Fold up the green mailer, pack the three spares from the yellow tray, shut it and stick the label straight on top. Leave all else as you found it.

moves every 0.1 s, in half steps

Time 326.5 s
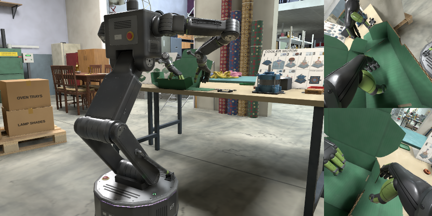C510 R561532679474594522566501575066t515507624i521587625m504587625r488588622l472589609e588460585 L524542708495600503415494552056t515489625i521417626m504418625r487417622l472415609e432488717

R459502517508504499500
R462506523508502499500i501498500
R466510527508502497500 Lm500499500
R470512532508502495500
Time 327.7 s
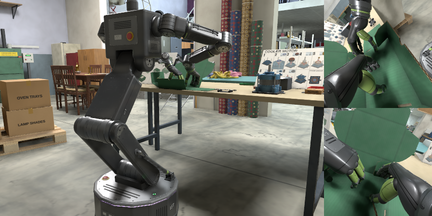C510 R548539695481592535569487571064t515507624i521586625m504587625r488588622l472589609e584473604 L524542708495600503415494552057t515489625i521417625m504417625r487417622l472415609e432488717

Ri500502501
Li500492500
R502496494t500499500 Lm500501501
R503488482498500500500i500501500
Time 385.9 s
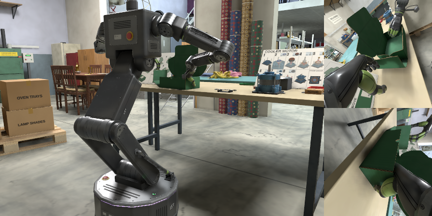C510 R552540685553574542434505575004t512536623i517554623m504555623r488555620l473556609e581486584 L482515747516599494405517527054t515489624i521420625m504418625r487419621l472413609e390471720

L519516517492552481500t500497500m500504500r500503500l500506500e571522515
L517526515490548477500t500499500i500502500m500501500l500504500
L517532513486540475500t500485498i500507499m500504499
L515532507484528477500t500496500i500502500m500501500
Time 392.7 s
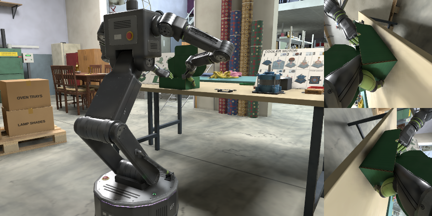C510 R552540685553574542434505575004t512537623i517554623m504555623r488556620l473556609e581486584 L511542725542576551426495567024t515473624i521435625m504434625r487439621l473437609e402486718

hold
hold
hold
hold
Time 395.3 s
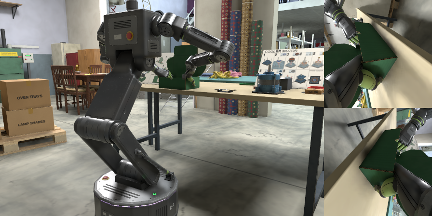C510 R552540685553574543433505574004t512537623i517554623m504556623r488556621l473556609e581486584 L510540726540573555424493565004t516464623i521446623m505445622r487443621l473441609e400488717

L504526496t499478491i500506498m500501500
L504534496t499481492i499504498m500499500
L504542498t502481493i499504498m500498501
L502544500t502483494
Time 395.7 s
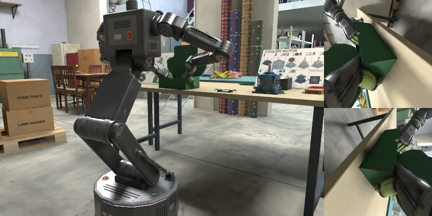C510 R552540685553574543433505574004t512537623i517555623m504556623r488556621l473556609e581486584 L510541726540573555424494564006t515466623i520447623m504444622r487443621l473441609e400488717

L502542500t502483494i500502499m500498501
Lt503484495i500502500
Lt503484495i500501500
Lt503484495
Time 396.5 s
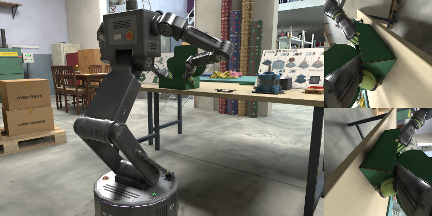C510 R552540685553574543433505574004t512537623i517555623m504556623r488556621l473556609e581486584 L510541725540574553425494565009t514468624i521446623m504441624r487443621l473441609e401487717

L502508502t502492498i500498501m500498501
L502502502t502493499i500498501
L502502500t501494498
Lt500495499m500499500
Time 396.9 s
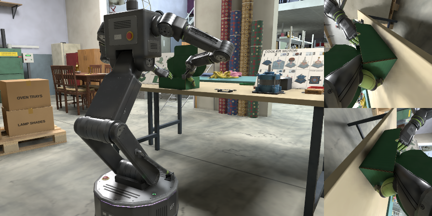C510 R552540685553574542433505574004t512537623i517555623m504556623r488556621l473556609e581486584 L510540725542573554425494566012t515468624i521442624m504440625r487443621l473441609e400487717

hold
Lt499495499
Lt500496499
Lt500498500i500501500
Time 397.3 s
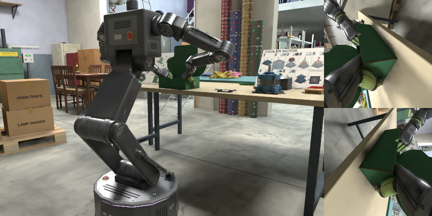C510 R552540685553574542433505574004t512537623i517555623m504556623r488556621l473556609e581486584 L510540725543573554425495566014t515470624i521442625m504439625r487443621l473441609e400487717

Lt500501500i500499500m500499500r500499500l500499500
Lt500503500i500497500m500497500r500496500l500496500
Lt500504499i500495500m500495500r500495500l500495500
hold
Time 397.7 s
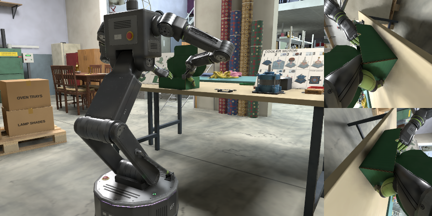C510 R552540685553574542433505574004t512537623i517555623m504556623r488556621l473556609e581486584 L510540725543573553426495567020t515473624i521438625m504436625r487440621l473438609e400487717

Lt500502500m500498500
hold
hold
L500514504
L500522504
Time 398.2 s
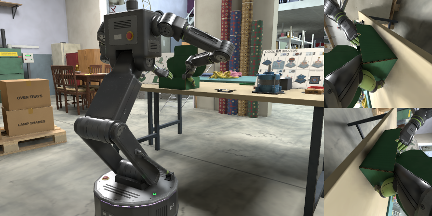C510 R552540685553574542433505574004t512537623i517555623m504556623r488556621l473556609e581486584 L511540725544572553426496567025t515475624i521436625m504434625r487438621l473436609e400487717

L498530502
L498536504
L498536504
hold
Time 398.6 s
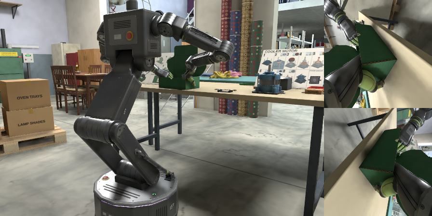C510 R552540685553573542433505574004t512537623i517555623m504556623r488556621l473556609e581486584 L511541725543574552426496567025t515475624i521436625m504434625r487438621l473436609e401487717

hold
hold
L497536508
L497540508
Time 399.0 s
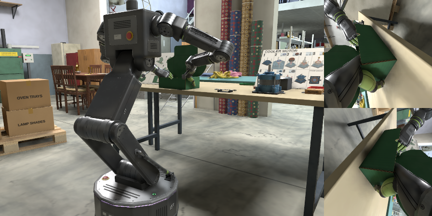C510 R552540685553573542433505574004t512537623i517555623m504556623r488556621l473556609e581486584 L511542725542574552426496567025t515475624i521436625m504434625r487438621l473436609e401487717

L496542506
Lt500499500
Li500501500
hold
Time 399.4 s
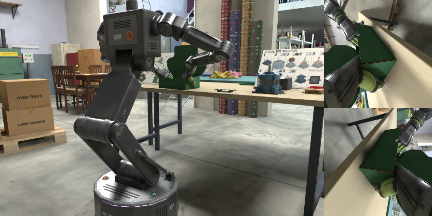C510 R552540685553573542433505574004t512537623i517555623m504556623r488556621l473556609e581486584 L511542724542575551426496567025t515475624i521436625m504434625r487438621l473436609e401486718

hold
L497528508t501495499r500501500l500501500
L497516508t501487497i500504499m500502500
L499504508t502481495i500508498m500504499
L498494506t501483495i500509497
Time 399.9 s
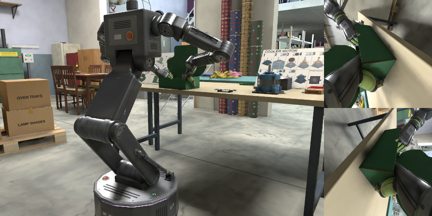C510 R552540685553574542433505574004t512537623i517555623m504556623r488556621l473556609e581486584 L510541725542575552426495567019t516470623i521436625m504436624r487439621l473437609e401487717

R510528497 L500494506t500486496m500501499
L502496504t499491498i500504499
Lt498495499i500501500m500498501
Lt497498499i500499500m500497501
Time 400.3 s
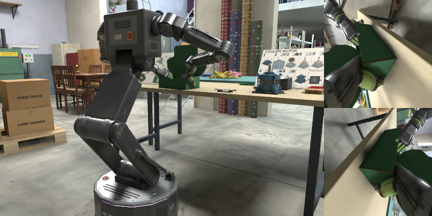C510 R552540685553574543433505574004t511537623i517555623m504556623r488556621l473556609e581486584 L510541725542573554425494566016t517469624i521439624m504437624r487439621l473437609e400488717

Lt497496499i500501500m500498501
Lt499482494i499508497m500503499
Lt502469486i499516494m500508497
Lt503464482i499517493m500509497
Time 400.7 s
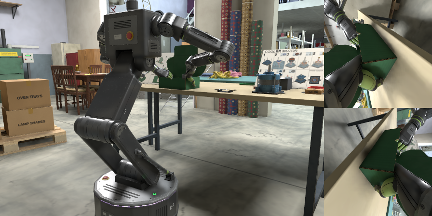C510 R552540685553574543433505574004t511537623i517555623m504556623r488556621l473556609e581486584 L510540726542572555425494566010t516466623i520443623m504439623r487439621l473437609e399488717

Lt503464481i500515494m500508497r500501500l500501500
Lt503465482m500505499r500503500l500503500
Lt503465482i499514495m500504499r500504500l500504500
hold
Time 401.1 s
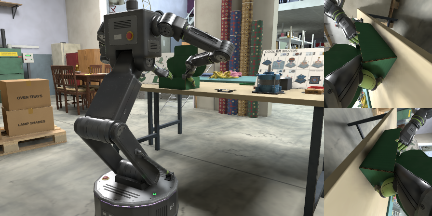C510 R552540685553574542433505574004t511537623i517555623m504556623r488556621l473556609e581486584 L510540726541573555424493565004t517464623i522446623m504444622r487441621l473439609e400488717

Lt502465481
hold
hold
L504514498t501471486i501511495m500502499
L504526498t500475489i501508497m500501500
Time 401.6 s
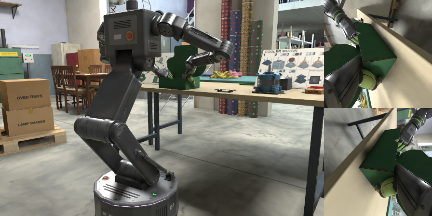C510 R552540685553573542433505574004t512537623i517555623m504556623r488556621l473556609e581486584 L510540726541572555424494565004t516464623i521446623m504445622r487443621l473441609e400488717

L504534498t500478491i500505498m501500500
L504542498t502480492m500499501
L502542498t502482493m500498501
Lt502483494i500503499
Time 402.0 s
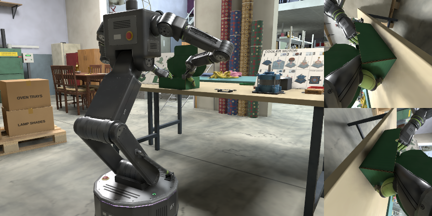C510 R552540685553573542433505574004t511537623i517555623m504556623r488556621l473556609e581486585 L510541726541573555424494565006t514466623i520446623m504443623r487443621l473441609e400488716

L502540500t502484495
L502540500
Lt503484495i500502499
Lt503484495m500499500
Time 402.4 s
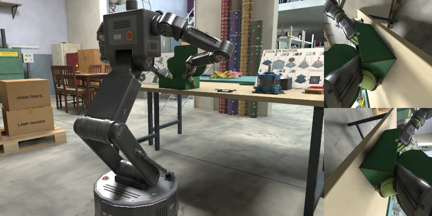C510 R552540685553574542433505574004t511537623i517555623m504556623r488556621l473556609e581486585 L510541725541574554424494565007t514467623i520447623m504443623r487443621l473441609e401488717

L502536502t503486496i500501500m500498501
L502528502t503489497i500499501
L502516500t502491498i500498501m500498501
L502508500t502492499
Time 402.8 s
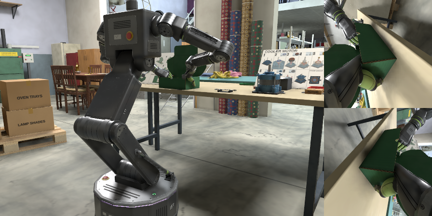C510 R552540685553574542433505574004t511537623i517555623m504556623r488556621l473556609e581486584 L510541725541574554425494566009t514467624i520445624m504441624r487443621l473441609e400487717

L504502502t502493499i501498501
L504502500t502494498m500499500
Lt501495498i500499500
Li500499500
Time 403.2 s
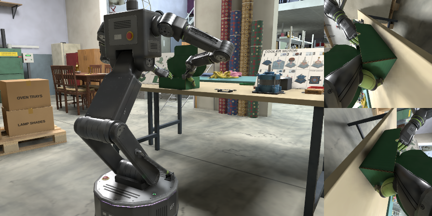C510 R552540685553574542433505574004t511537623i517555623m504556623r488556621l473556609e581486584 L510540726542573554425494566012t516468624i521443624m504439624r487443621l473441609e400487717

Lt500495499m500499501
hold
hold
Lt500495499
hold
hold
hold
Li500499500
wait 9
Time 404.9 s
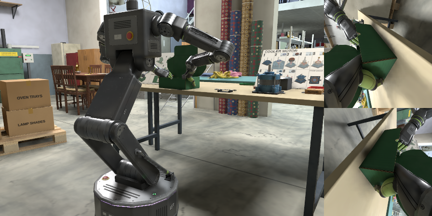C510 R552540685553574542433505574004t511537623i517555623m504556623r488556621l473556609e581486584 L510540725543572554425495566013t516468624i521442624m504439625r487443621l473441609e400488717

hold
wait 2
L500504500498502500500t499496499
L502504502496502502500t499500499i500496500m500496500r500495501l499495501
L502502502494502504500t499507500i500489501m500491500r500489501l499487501
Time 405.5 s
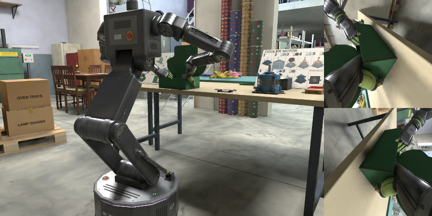C510 R552540685553574542433505574004t511537623i517555623m504556623r488556621l473556609e581486584 L510541725541574553425494566016t515469624i521439625m504436625r487440622l472438610e400487717

L502502502494502504500t500512500i500485501m500488500r500485500
L504500502494502504500r500487500l500488499
L504498502494500504500
L502498502494500504500
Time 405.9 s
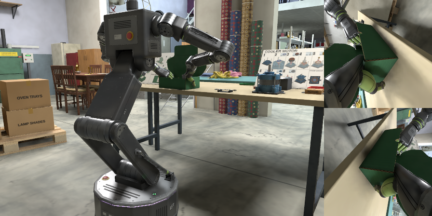C510 R552540685553574543433505574004t511537623i517555623m504556623r488556621l473556609e581486584 L510541726538578549426494567039t515480624i521426625m504426625r487426622l472424609e402485718

L502500500494500504500
hold
L502496502496500504500
L502480504489500513500
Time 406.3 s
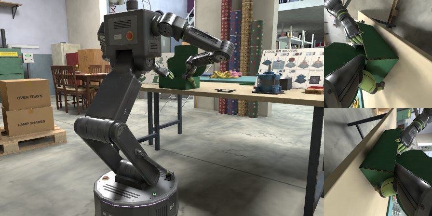C510 R552540685553574543433505574004t511537623i517555623m504556623r488556621l473556609e581486584 L510540726535581546426494567040t515481624i521426625m504426625r487425622l472423609e403484719

L506460506480500522500
L506444506476500524500
L506434504476500524500
L504424502475498520500e531454518
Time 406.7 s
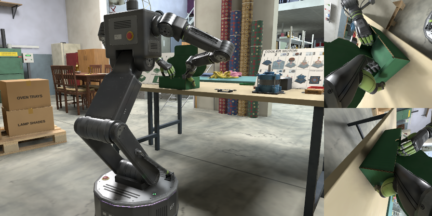C510 R552540685553574543433505574004t511537623i517555623m504556623r488556621l473556609e581486584 L510530726522592533427493568040t515481624i521426625m504426625r487425622l472423609e410476723

L504418500477492516500e523456514
L500422498479480508500e505464510
L497428492478468500500e486474505
L495432488477458494500e470478502
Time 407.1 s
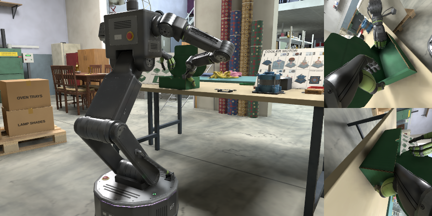C510 R552540685553574543433505574004t511537623i517555623m504556623r488556621l473556609e581486584 L510511724513598518416502554040t515481624i521426625m504426625r487425622l472423609e411468725

L495436486477454492500e464478501
L493436487479452490500
L495436484479452490500
L495436484479452490500
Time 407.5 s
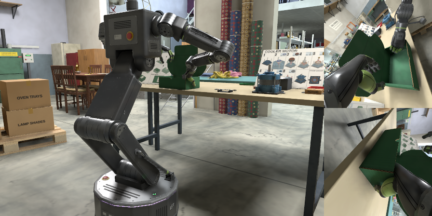C510 R552540685553574543433505574004t511537623i517555623m504556623r488556621l473556609e581486584 L508497720517598508403515520040t515481624i521426625m504426625r487425622l472423609e404463725

L499436486479452490500
L511436489483452491500
L525438490489452493500
L542440493496450494500
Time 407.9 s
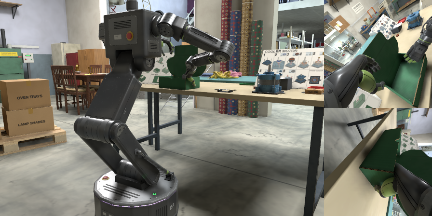C510 R552540685553574543433505574004t511537623i517555623m504556623r488556621l473556609e581486584 L511483718521598505404522482040t515481624i521426625m504426625r487425622l472423609e404458726

L552442496500446496500
Re491516493 L558440498500446498500e591452505
L560440499502448498500
L560442501502450496500
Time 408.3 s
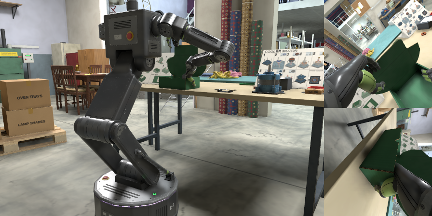C510 R552540685553574543433505574004t511537623i517555623m504556623r488556621l473556609e581486584 L524469718520597514419524446040t515481624i521426625m504426625r487425622l472423609e422449727

L561450507502454496500
L560474525502468498500
L555502538500484500500
L535524531500494500500
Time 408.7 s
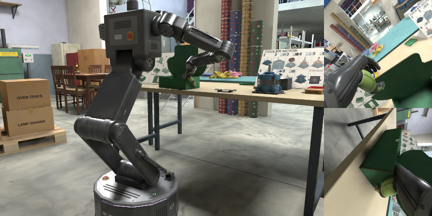C510 R552540685552574543433504574004t511537623i517555623m504556623r488556621l473556609e581486584 L535466723518597518432525431040t515481624i521426625m504426625r487425622l472423609e439444724

L517536519
L507542510e498520502
L504542506e496516502
L502526504
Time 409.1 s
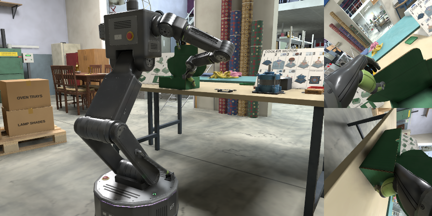C510 R552540685553574543433505574004t511537623i517555623m504556623r488556621l473556609e581486584 L537474725518597518432526431040t515481624i521426625m504426625r487425622l472423609e440448724

hold
hold
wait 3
L498498502
hold
